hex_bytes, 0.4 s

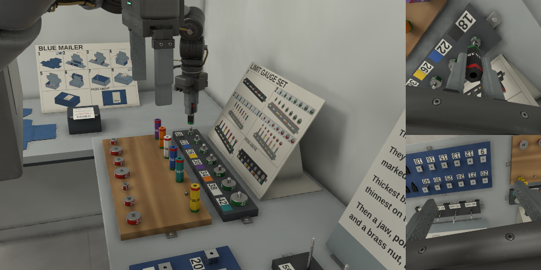R -69 154 513, 0 100 0, -40 0 92, 110. L -26 443 1181, 0 100 -1, 66 1 75, 20. Base. Camera 540, 1 41 91, 100 -3 0

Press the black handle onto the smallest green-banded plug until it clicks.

80080080080080080000081D81F8427ED7FF826FF0800800800
